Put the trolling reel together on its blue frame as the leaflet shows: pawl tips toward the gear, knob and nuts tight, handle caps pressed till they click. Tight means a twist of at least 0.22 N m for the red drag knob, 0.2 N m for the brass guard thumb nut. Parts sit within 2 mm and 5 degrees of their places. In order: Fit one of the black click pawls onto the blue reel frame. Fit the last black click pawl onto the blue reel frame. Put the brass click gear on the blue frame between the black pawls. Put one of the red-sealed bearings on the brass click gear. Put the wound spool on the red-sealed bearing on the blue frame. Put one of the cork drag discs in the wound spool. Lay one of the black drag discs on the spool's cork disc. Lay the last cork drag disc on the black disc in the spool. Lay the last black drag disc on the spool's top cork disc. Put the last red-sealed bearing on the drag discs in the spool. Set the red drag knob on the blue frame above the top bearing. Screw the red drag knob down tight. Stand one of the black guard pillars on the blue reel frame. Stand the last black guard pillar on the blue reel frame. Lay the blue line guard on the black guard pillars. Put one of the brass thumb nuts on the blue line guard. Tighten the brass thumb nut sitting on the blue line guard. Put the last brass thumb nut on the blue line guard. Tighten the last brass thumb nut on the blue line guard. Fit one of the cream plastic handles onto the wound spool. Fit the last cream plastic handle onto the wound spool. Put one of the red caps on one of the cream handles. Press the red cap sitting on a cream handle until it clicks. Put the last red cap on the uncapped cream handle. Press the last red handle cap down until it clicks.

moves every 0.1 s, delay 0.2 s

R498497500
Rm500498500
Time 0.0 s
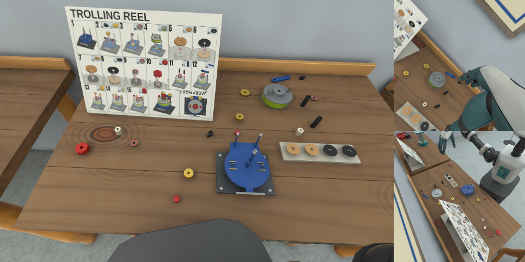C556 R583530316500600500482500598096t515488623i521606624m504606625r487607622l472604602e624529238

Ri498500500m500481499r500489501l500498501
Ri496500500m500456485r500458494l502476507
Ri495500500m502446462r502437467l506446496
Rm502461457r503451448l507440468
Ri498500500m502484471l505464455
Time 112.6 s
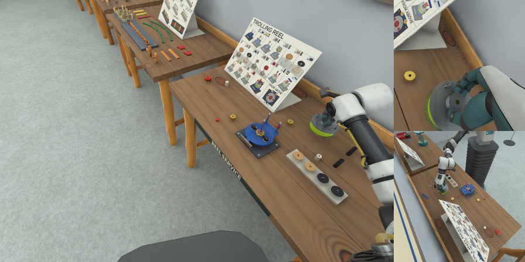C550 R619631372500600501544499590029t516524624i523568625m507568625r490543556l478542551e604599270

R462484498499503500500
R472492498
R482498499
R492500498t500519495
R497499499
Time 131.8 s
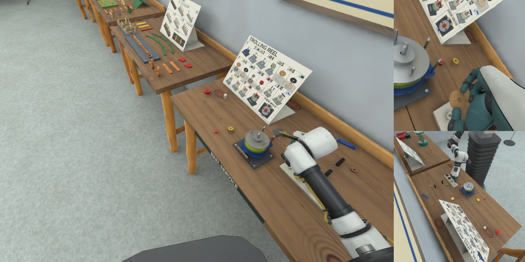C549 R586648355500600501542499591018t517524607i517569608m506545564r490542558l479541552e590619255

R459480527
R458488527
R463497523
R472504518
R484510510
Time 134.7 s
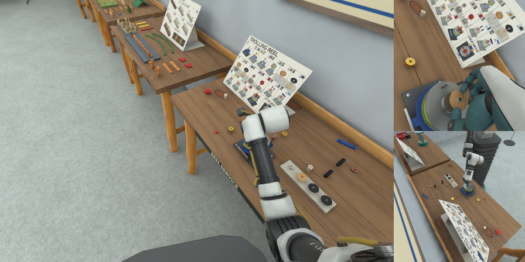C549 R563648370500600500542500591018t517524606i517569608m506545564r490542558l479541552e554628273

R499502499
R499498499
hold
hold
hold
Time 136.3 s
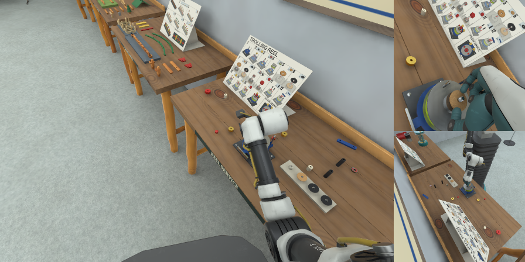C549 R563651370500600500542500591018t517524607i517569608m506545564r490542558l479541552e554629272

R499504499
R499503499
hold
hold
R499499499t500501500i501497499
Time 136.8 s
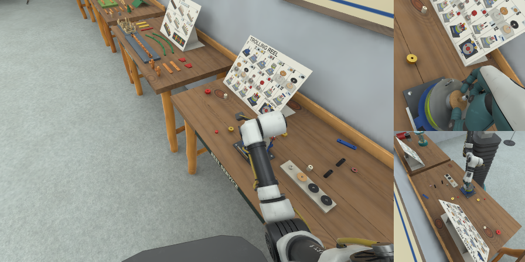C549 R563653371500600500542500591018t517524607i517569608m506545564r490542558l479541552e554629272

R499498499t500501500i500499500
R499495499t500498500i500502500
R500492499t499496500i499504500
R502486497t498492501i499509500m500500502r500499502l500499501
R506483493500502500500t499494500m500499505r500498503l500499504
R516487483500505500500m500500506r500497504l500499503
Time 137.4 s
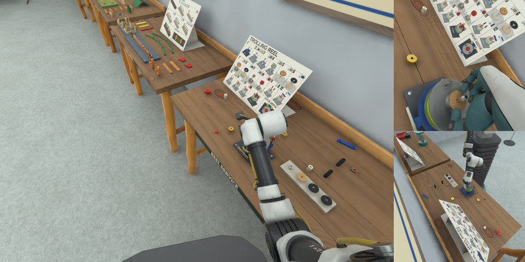C549 R563652370500600500542500591021t517522607i517571608m506545564r490542558l479541552e554629272

R526496473500507500500i500501499m500500506r500498503
R535502464500511500500m500500505r500500502l500500502
R538506460500514500500r500500502
R539508459500516500500r500500502
R539508460500516500500r500500502l500500502
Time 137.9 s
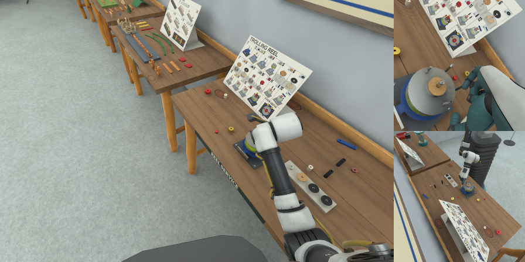C549 R574648360500600500551500586030t516516607i516578607m506544572r490539562l478540556e567629264

R539508460500517500500
R540508459499517500500r500501501
R539510460499517500500r500501501l501500501
R538512462500515500500
R532517467500513500500
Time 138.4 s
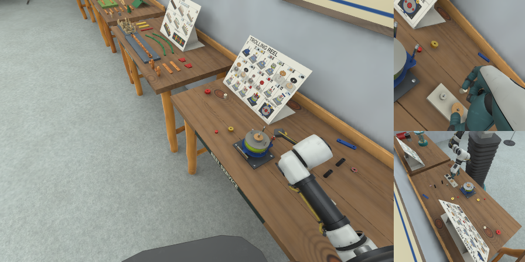C549 R594653340500600500574500568030t516516607i516578607m506544574r490540565l478540559e595617245

R524522475500510500500
R514523486499506500500
R506520494499503500500
R500511499
hold
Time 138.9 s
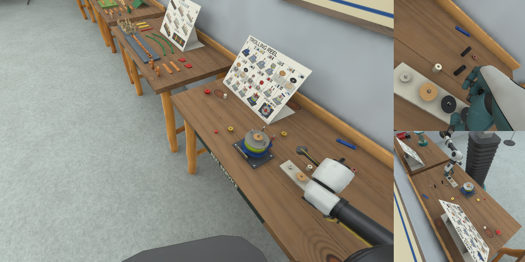C549 R609663325500600500586500551030t516516607i516578607m506544574r490540566l479540559e611598236

R499500501
hold
hold
R499506501
R499513502
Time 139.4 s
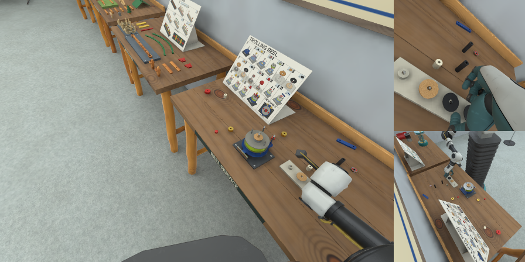C549 R610667324500600500586500551030t516516607i516578607m506544574r490540566l479540559e608603234

R499515502
R499512501
R499509501
R498505500
R498502500
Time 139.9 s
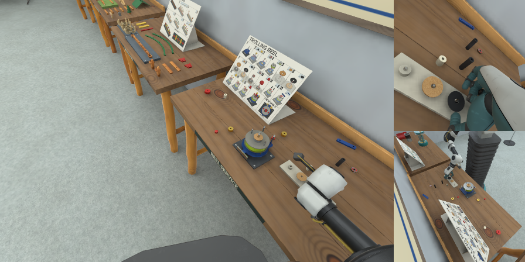C549 R610673325500600500586500551030t516516607i516578607m506544574r490540566l479540559e601610233

hold
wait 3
R499498501
R499498502
hold
hold
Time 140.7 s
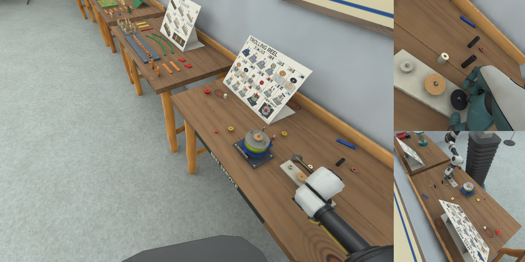C549 R610674325500600500586500551030t516516607i516578607m506544574r490540566l479540559e600611233

hold
Rt501511500i501489501
Rt500502500i500498500
Rt500501500i500497500
Rt500497499i500498499
Rt501501499i501495499m500500499r500500499l500500499
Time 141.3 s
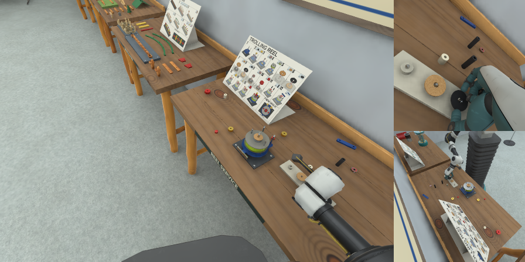C549 R610674325500600500586500551023t516521607i516573608m506544574r490540566l479540559e600611233

Rt501503499i501495499m500500497r500500497l500500497
R499499501t500504500i500496501m500500501r500500501l500499501
Rt499500500i500499500l500499501
Rt500502500i500498499m500499500r499500500l501500500
R499500500i500497498m500500497r500500497l501500497
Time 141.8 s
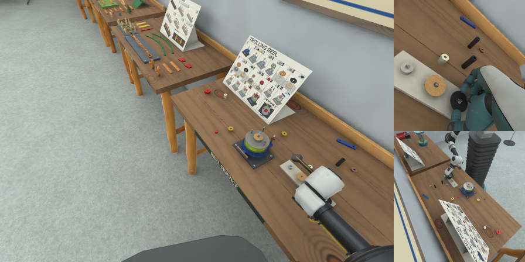C549 R610674325500600500586500551021t516521606i517569608m506544573r490540565l479539559e600611233

Rt501504499i501495499
Rt500503499m500500497r500500497l500500497
Rm500500497r500500497
Rm500500497r500500497l500500498
Rm500500497r500500497l500501498
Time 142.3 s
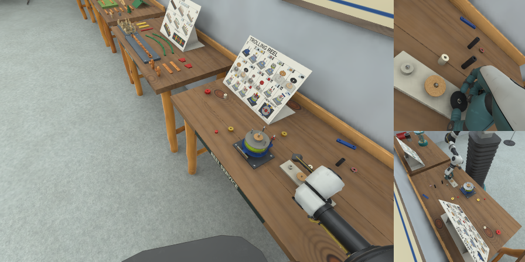C549 R610673326500600500586500551019t517522606i517569607m506544569r490540561l479539555e600611234

hold
R499499500m500500497r500501498l500501499
R500497499
R500494500
R499489501m500501499r499502499l500501499
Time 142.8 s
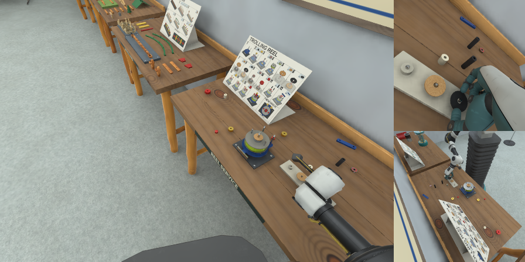C549 R610673325500600500586500551019t517522607i517569608m506544565r490541558l478540553e601611233

R497480502
R494473504500498499500
R486470512500495499500
R478470521500492500500
R470473529500490500500
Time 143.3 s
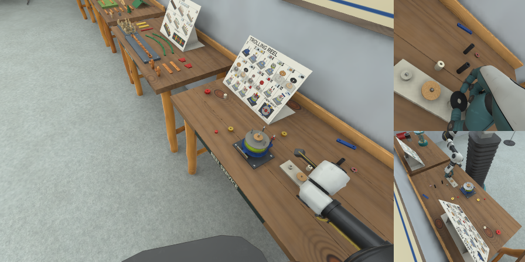C549 R609665326501600500585499552020t517523607i517569608m506545564r490542557l478541552e606605235

R465477534500488500500
R462481536500486500500
R463482536500485500500
R463482536500484500500
R463482535500485500500
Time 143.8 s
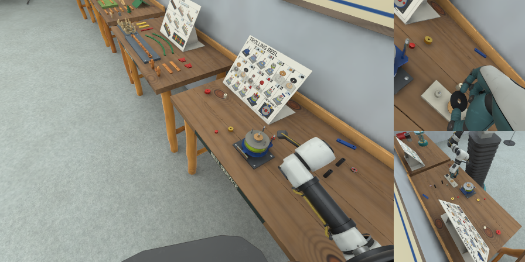C549 R591652343500600500571500571020t517523607i517569608m506545564r490542557l478541552e589621248

R463482535500485500500
R463483535500486500500
R464483535501487500500
R464485533501489500500
R469489528501491499500
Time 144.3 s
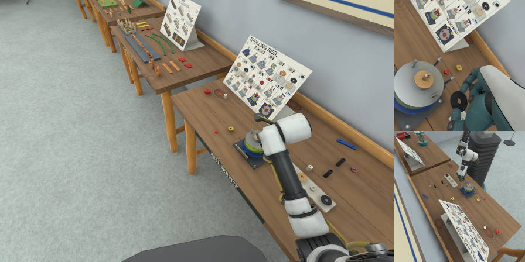C549 R574645360500600500553500585020t517523607i517569608m506545564r490542557l478541552e570628263

R476496521500494500500
R486504512500497500500
R495509504
R499507499
hold
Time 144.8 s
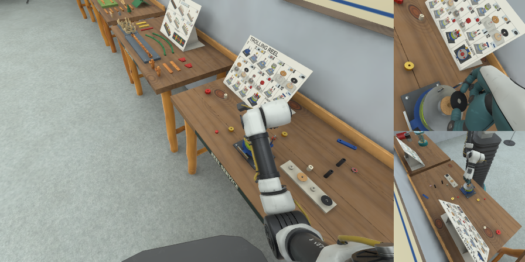C549 R563643371500600500542500591020t517523607i517569608m506545564r490542557l478541552e554627276

hold
hold
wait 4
R500498498
hold
hold
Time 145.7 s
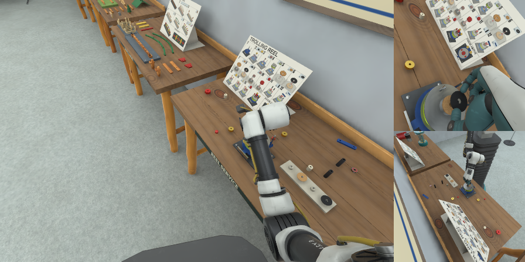C549 R563645371500600500542500591020t517523607i517569608m506545564r490542557l478541552e554628275

hold
R498499499
R498500500
R498502500
R499502499
R499501499
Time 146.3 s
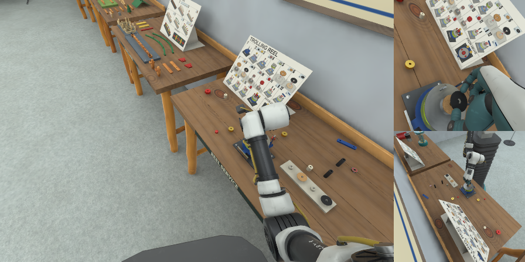C549 R563645371500600500542500591020t517523607i517569608m506545564r490542557l478541552e554628275

R500500499
R499501499
R499503499
R499503499
R499503499
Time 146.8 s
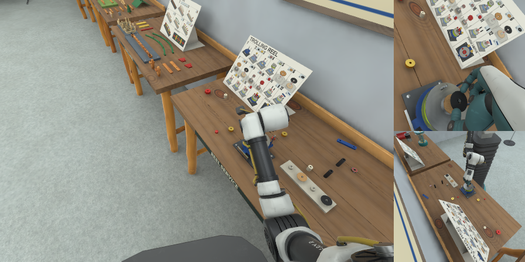C549 R563647371500600500542500591020t517523607i517569608m506545564r490542557l478541552e553628274

R499503499
R499502499
R499501499
R499502499
R499504499
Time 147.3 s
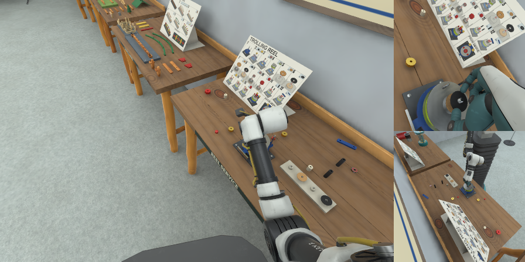C549 R563649371500600500542500591020t517523607i517569608m506545564r490542557l478541552e554629273

R499498499
hold
hold
hold
R499498499
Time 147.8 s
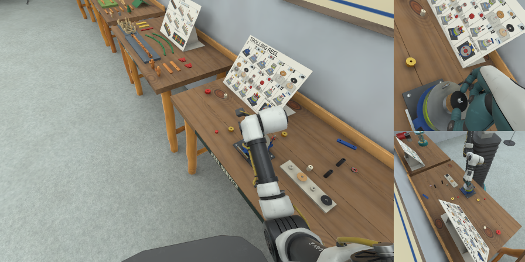C549 R563649371500600500542500591019t517523607i517570608m506545564r490542557l478541552e553628273

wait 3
R499500499
R499501499
R499502499
R499502499
R499503499
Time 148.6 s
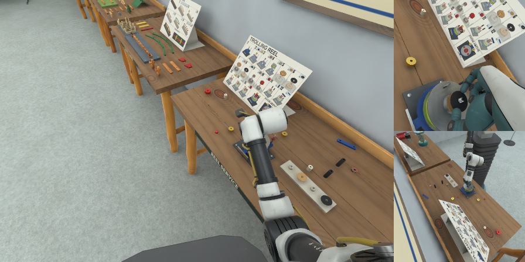C549 R563650371500600500542500591019t517523607i517570608m506545564r490542557l478541552e553629273

R499504499
R499505499
hold
hold
hold
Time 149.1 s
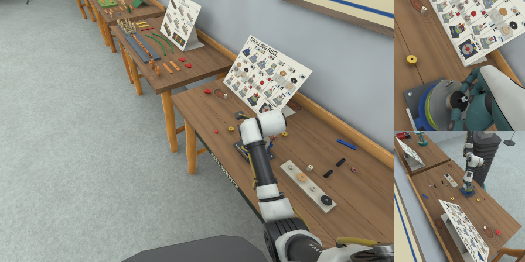C549 R563652371500600500542500591019t517523607i517570608m506545564r490542557l478541552e553629272

R499498499t499501500i500497499
R499496499t500501500i500499500
R499494499t500498500i500502500
R500491499t500495501i500504500
R502486497t499492501i499509500m500499502r500499502l500499501
R506483493t499495500i499507500m500499505r500500503
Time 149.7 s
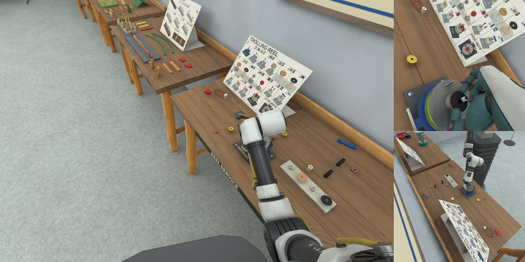C549 R563651371500600500542500591021t517522607i517571608m506545564r490542557l478541552e553629273

R517489484501502500500i499504499m500499507r500500504l501497503
R528498475500503500500m500500506r500500504l501499505
R537506467500504500500m500500505r500500503
R541509463500505500500r500500502
R543511462500505500500r500500502l500500502
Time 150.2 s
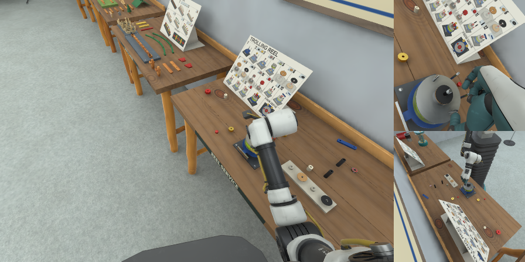C549 R572647363500600500545499589030t516516607i516578607m506543572r490542562l479539556e568628264

R542511462500506500500
R542512462500506500500r500499501
R539513464500505500500r500499501
R533519470500504500500
R525524477499503501500r500499501
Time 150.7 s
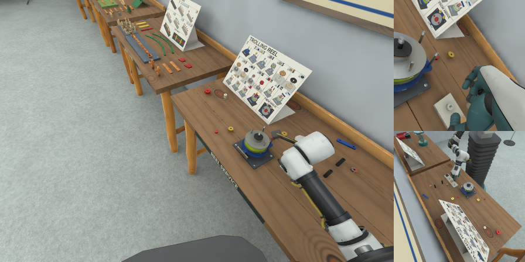C549 R594654344501600501553499584030t516516607i516578607m506543574r490541565l478539559e603609243

R515525487499502500500
R506520496500501500500
R500513499
hold
hold
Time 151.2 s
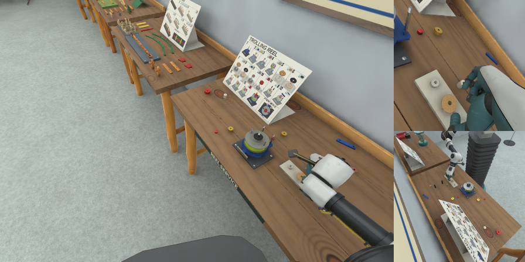C549 R603665336500600500557500582030t516516607i516578607m506543574r490540566l478539559e607603238

hold
hold
R499499501
R499499502
hold
hold
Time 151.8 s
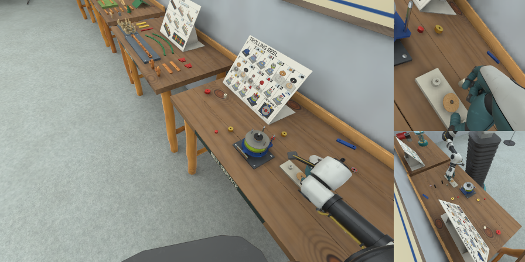C549 R603666336500600501557499582030t516516607i516578607m506543574r490540566l478539559e606605237

hold
R499508500500496500500
R499516500500491499500
R499516500
R499511501500497500500
R499506501
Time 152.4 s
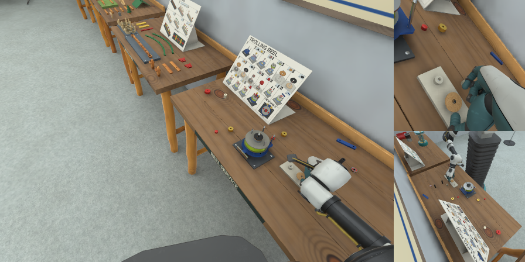C549 R603671336501600500551499586030t516516607i516578607m506543574r490540566l478539559e604608236

R499504501
hold
hold
R499499500
hold
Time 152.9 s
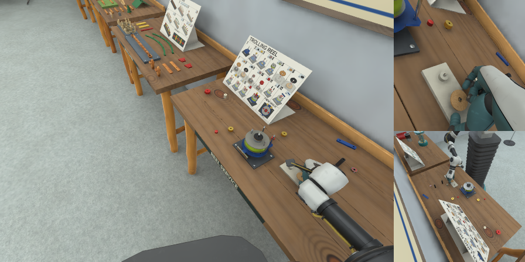C549 R603674337500600500550500587030t516516607i516578607m506543574r490540566l478539559e602610236

hold
Rt502511499i502488500
Rt500502500i500498500
Rt500503499i500497499m500500497r500500497l501500498
Rt500501499i500495500m500500501r501500500l501500501
Rt501503500i501495501m500500501r500500501
Ri501496501
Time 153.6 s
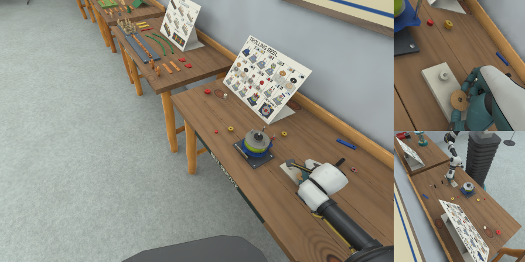C549 R603674337500600501550500587023t516521606i517573607m506543572r490540564l479539558e602610236

Rt500501500i500499500
Rt500503499i500497498m500500498r500500498l500500498
Ri500496498m500500497r500500497
Rt501504499i501495498m500500497r500500497l501500497
Rt500504499m500500497r500500497l501500497
Rm500500497r500500497
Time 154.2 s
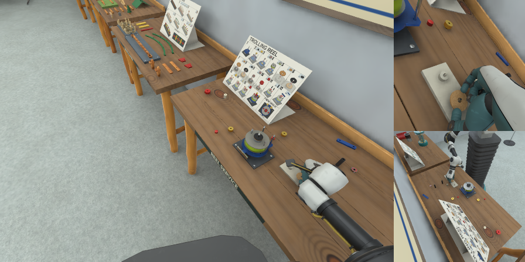C549 R603674337500600501550499587018t517523606i517569607m506543572r490540564l479539558e602610236

Rm500500497r500500497l500500498
Rm500500497r500500497l500500498
R499498500
R499496500m500501497r500501498l500501498
R499492501
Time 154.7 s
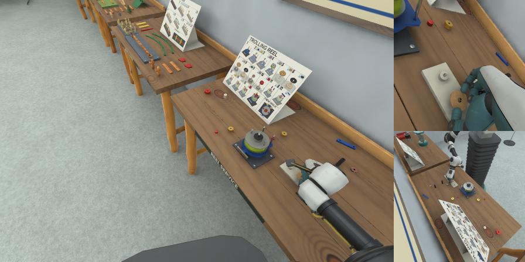C549 R603674337500600501550499587017t517524606i517569607m506544567r490540559l479539554e602610236

R499488501
R498480501r500502499l500501499
R495474503499500500500
R487469511499499500500
R478468519499498500500
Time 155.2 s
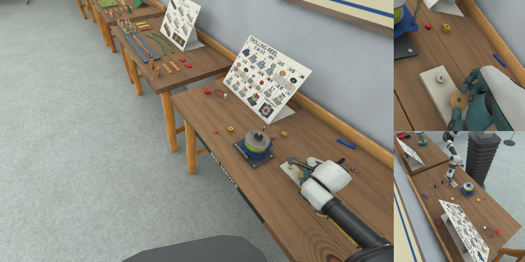C549 R603668337500600501550499587018t517524607i517569607m506545564r490542557l478541552e608603237

R470470526500498500500
R464474530500498500500
R461478531500498500500
R461479532500497499500
R461479532500497499500
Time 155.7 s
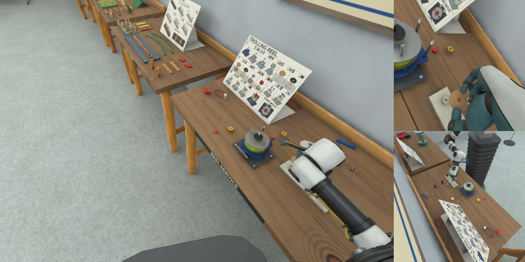C549 R590653348500600500547500588018t517524607i517569607m506545564r490542557l478541552e593618249

R462479531500497500500
R462480531500498500500
R464482530500498500500
R468487526
R476494519
